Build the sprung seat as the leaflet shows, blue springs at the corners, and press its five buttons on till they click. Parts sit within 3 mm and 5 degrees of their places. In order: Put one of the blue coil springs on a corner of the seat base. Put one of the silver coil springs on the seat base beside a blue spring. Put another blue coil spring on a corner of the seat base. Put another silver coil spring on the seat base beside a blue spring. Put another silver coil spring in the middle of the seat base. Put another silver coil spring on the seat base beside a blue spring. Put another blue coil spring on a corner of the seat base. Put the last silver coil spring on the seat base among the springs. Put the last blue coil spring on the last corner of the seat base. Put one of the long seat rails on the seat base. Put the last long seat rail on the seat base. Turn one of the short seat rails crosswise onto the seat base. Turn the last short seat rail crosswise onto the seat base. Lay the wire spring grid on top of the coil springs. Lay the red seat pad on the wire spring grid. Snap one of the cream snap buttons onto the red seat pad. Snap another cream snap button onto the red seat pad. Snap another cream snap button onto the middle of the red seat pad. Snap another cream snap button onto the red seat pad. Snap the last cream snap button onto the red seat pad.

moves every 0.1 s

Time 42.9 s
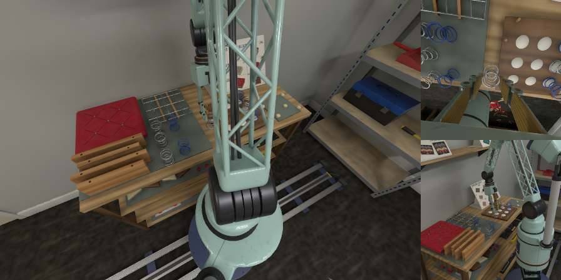C554 R499640391508597477591503542052e502454356 E442554

R526496548
R526495548
R526496548
R527496548
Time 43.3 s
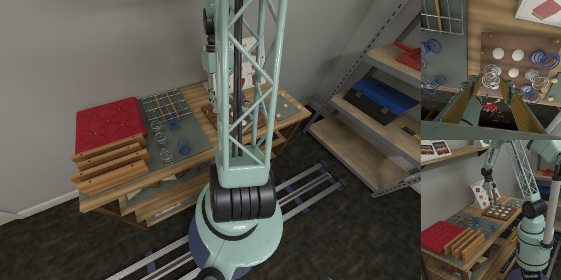C554 R512638414509597477591502542052e508458365 E442554

R526497548
R525497547
R522501541
R518505533
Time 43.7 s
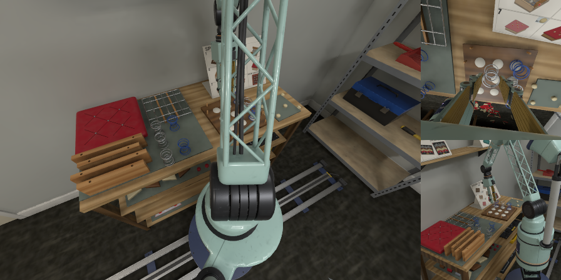C554 R522637432509597476591502542052e514464375 E442554

R511511520
R505512510
R501510503
R500505501
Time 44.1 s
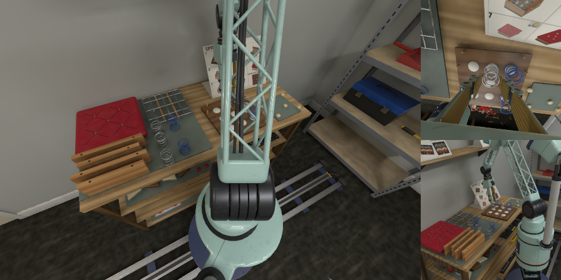C554 R525641436510597477591500542052e515468380 E442554

hold
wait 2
R500501500
R500503500
R500506500
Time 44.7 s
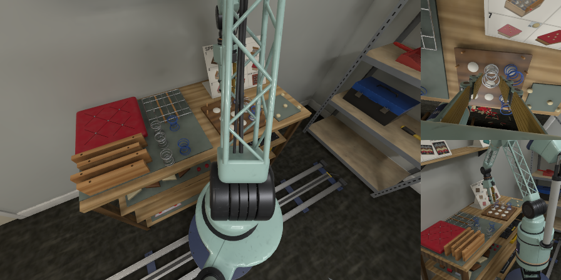C554 R525642436510597478590500543052e515468380 E442554

R500510499
R500512499
R500511500
R500507501
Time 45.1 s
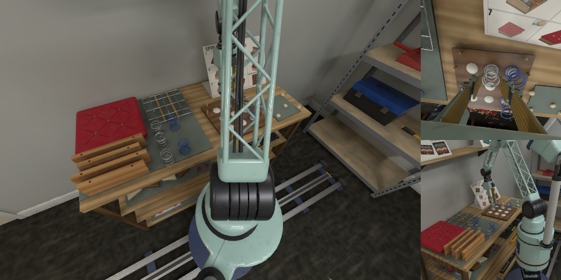C554 R525646436510597478590500543052e515470383 E442554

R500503500500500500510
R500501500
hold
hold
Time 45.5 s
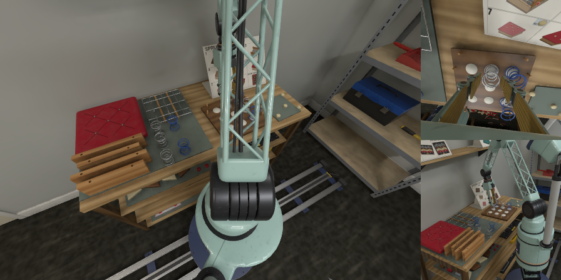C554 R525647436510597478590500543062e515471384 E442554

hold
hold
R500496500
R499491499
R496482497501500500500
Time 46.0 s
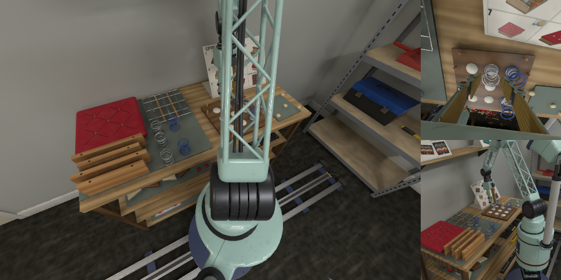C554 R525646436510597478590500543062e515470383 E442554

R490477493501500500509
R479479483501500501500
R469487475502500501500
R462495468502500502500
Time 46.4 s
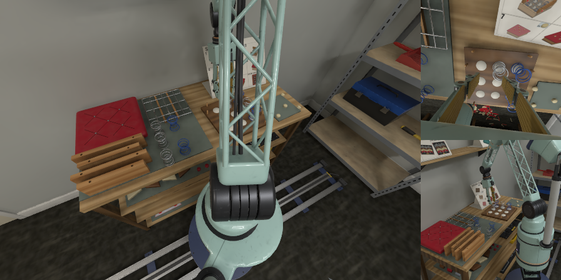C554 R516638430510598481590499543071e511463372 E442554

R457498465502500502500
R456500464502500502500
R455500463502500503500
R456501464502500504500
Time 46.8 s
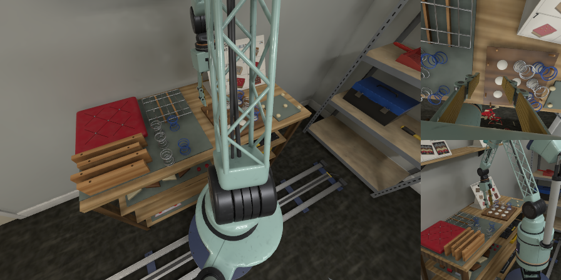C554 R498637415509599486590498543071e501456361 E442554

R456500464502500504500
R456500464502501504500
R456500464502501504500
R456501464501500504500
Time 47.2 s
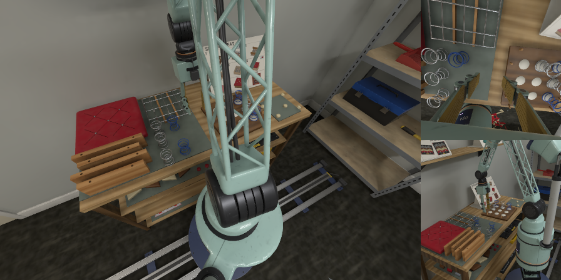C554 R481637401507599491590497543071e492452350 E442554

R456501464501500504500
R456501464501500504500
R456500463501500504500
R455500464501500504500
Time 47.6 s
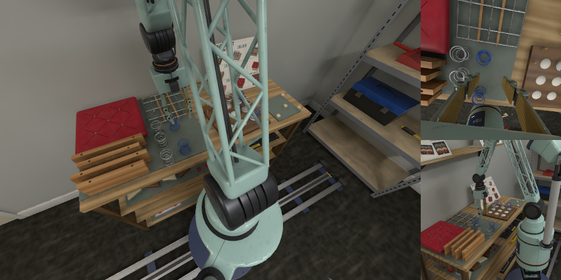C554 R459638384505600496590497543071e483449339 E442554

R456501464501501505500
R458502466501500505500
R463503469501500504500
R472506477
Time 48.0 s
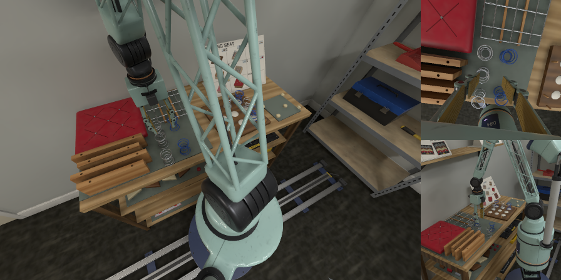C554 R442638370503600501590497543071e474448329 E442554

R483509486498500503500
R492508494498500503500
R498505498
R500502500
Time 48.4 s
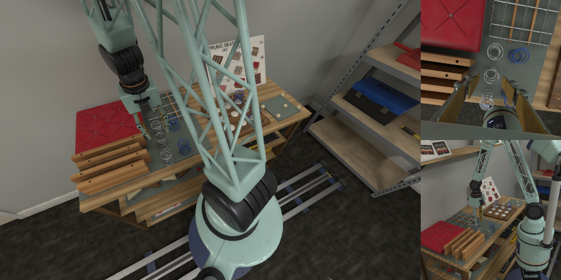C554 R437641366501600501590499543071e470449330 E442554

hold
hold
R500502500
R500504500
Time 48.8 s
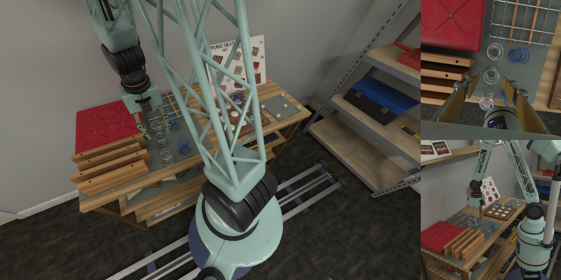C554 R437641366500600500590500543071e470449331 E442554

R500510501
R500514501
R500517501
R501516500
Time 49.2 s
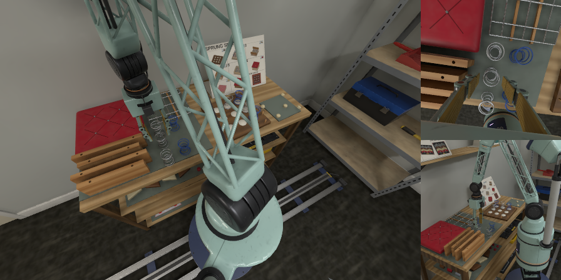C554 R437646367500600500590500543071e466452335 E442554

R501511500
R500506500
hold
R500501500
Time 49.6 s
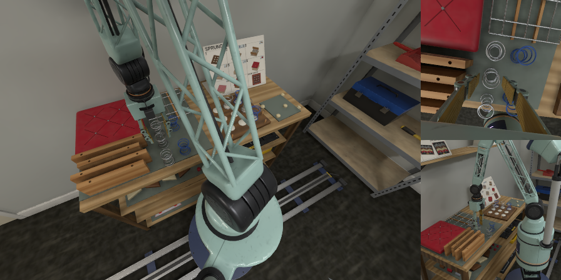C554 R437650367500600500590500543071e463454338 E442554

hold
R500500500500500500470
hold
hold
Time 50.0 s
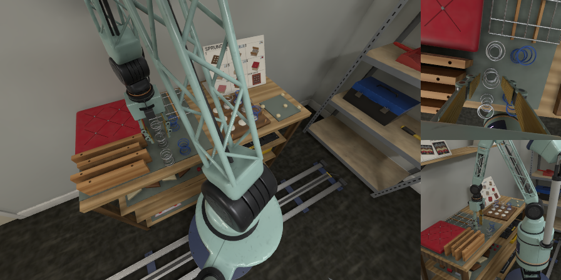C554 R437650367500600500590500543061e463454338 E442554

hold
hold
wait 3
R501498500
R502495501
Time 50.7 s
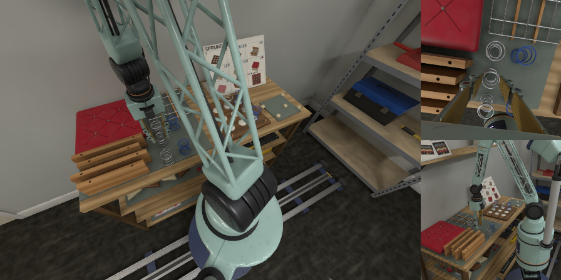C554 R437650367500600500590500543053e464454338 E442554

R509490505
R518487510
R531487516
R540490522
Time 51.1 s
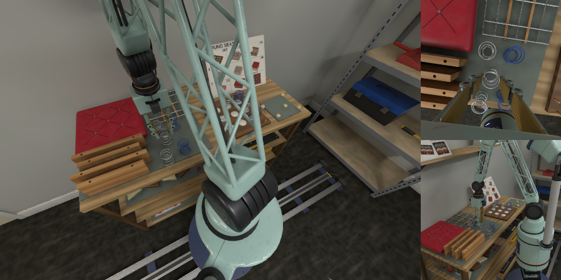C554 R443646370499600500590501543053e472451337 E442554

R546493525
R549495527
R550496527
R550496527
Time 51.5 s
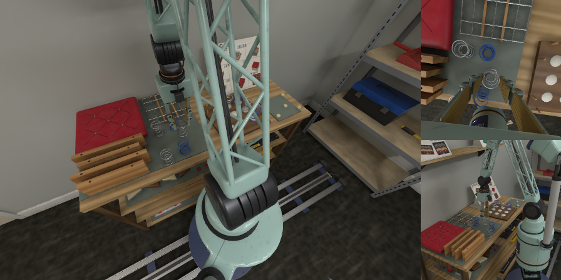C554 R462643380497600499590503543053e487449341 E442554

R550496527
R550495527
R550496527
R550496526
